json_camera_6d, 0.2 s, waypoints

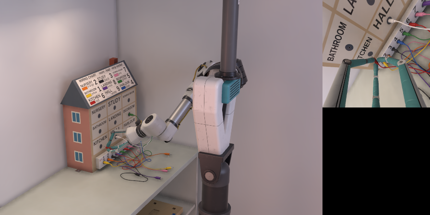R -244 192 2192, -74 40 54, 50 87 3, 8, tips 0 -12 198, 9 3 199, -9 4 199. Base. Camera 1011, -1 -94 -33
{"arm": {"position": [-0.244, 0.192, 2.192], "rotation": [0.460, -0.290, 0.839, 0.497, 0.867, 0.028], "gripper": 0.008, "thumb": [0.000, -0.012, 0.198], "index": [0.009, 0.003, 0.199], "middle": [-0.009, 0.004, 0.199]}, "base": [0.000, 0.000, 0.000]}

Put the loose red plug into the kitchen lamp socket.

{"arm": {"position": [-0.246, 0.192, 2.193], "rotation": [0.456, -0.294, 0.840, 0.543, 0.840, 0.000], "gripper": 0.004, "thumb": [0.000, 0.000, 0.193], "index": [-0.011, -0.006, 0.190], "middle": [0.011, -0.007, 0.189]}, "base": [0.000, 0.000, 0.000]}
